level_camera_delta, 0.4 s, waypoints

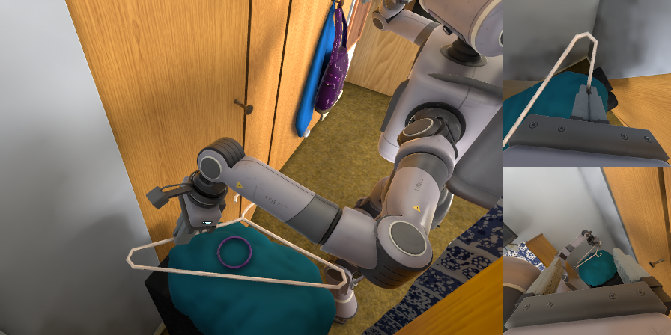R 331 271 803, -69 7 -72, -66 35 66, 94. L -106 566 321, -38 92 -14, -33 0 94, 6. Camera 1642, 4 74 67, 100 -5 0

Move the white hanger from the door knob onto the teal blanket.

R500500500 L500508494499500500494
